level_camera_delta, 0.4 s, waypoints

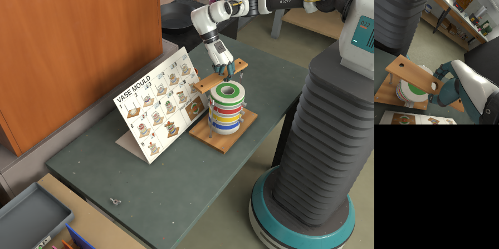R 135 862 1090, -1 100 3, 65 3 -76, 43, tips 14 15 124, 24 73 125, 6 73 125, -10 43 56, -22 41 51. Base. Camera 1148, 0 72 69, 100 0 0

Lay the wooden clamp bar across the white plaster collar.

R529528500497477498486t502522496i499489498m499490497r500500500l501499501 B500500500
